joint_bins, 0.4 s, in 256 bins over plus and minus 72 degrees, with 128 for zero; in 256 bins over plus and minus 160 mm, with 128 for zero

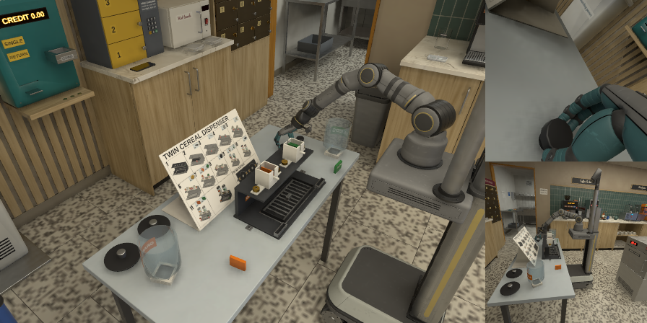R joints 21 68 15 72 41 20 -85, 620 -29 25, 0 0 -100, 86 50 0, 32, tips 13 17 105, 18 62 105, 3 62 105. Torso joints 569. Base. Camera -25 1184 887, 48 -66 -57, -81 -59 -1

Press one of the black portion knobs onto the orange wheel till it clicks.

127 122 127 132 127 130 131 48 129 133 127 128 123 127 128 124 128 128 128 128 128
